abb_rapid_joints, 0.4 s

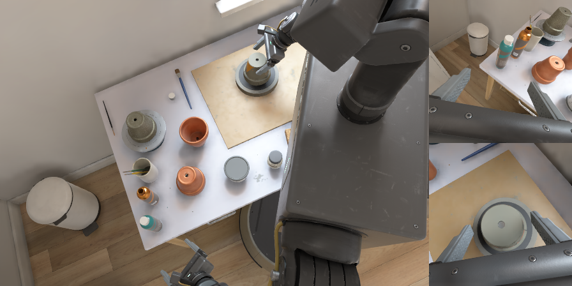R joints -15 78 -60 109 21 -19 -121, 282 -477 143, 57 13 -81, 28 -96 5, 100. L joints 12 64 -79 122 29 -30 -136, 383 285 213, 71 -34 -61, -42 -91 0, 100. Torso joints 945. Base. Camera 161 253 1212, 18 -32 -93, -97 -23 -11
T_ROB_R: MoveAbsJ [-15.2,77.7,-60.4,109.3,21.3,-18.8,-121.3], vmax, fine, tool0;
T_ROB_R: g_MoveTo 100.2;
T_ROB_L: MoveAbsJ [11.6,64.4,-79.2,122.4,28.6,-30.3,-136.2], vmax, fine, tool0;
T_ROB_L: g_MoveTo 100.0;
Set_torso [945.4];
Set_base [0.0,0.0,0.0];

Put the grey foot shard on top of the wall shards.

T_ROB_R: MoveAbsJ [-20.6,88.5,-62.6,120.2,29.9,-20.3,-120.9], vmax, fine, tool0;
Set_base [0.0,-0.1,0.0];
